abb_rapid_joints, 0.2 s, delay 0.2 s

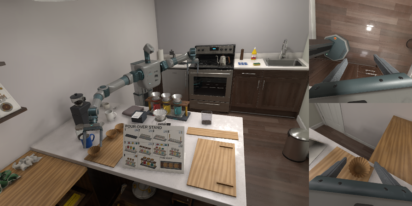R joints 82 84 -89 46 -89 40 5, 519 -1020 103, 51 -46 -72, -67 -74 0, 109. L joints 119 76 -91 128 113 -106 7, 401 400 248, 0 0 -100, 75 66 0, 104. Torso joints 728. Base. Camera 1628 -1340 923, -67 59 -45, 69 72 -10
T_ROB_R: MoveAbsJ [82.0,84.5,-89.4,45.8,-88.8,40.3,5.1], vmax, fine, tool0;
T_ROB_R: g_MoveTo 109.5;
T_ROB_L: MoveAbsJ [119.0,75.8,-91.1,127.7,112.7,-106.4,6.8], vmax, fine, tool0;
T_ROB_L: g_MoveTo 104.4;
Set_torso [727.8];
Set_base [0.0,0.0,0.0];

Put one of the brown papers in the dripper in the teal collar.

T_ROB_R: MoveAbsJ [81.9,84.0,-89.4,44.9,-88.9,40.3,5.4], vmax, fine, tool0;
Set_base [0.0,0.1,0.0];
